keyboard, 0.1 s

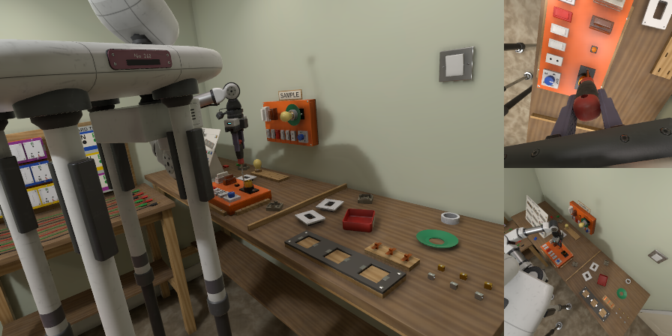R -82 240 1224, 0 100 0, 42 0 91, 31. Base. Camera 465, -3 26 96, 99 13 0

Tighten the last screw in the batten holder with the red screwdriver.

> a1 e12 x10
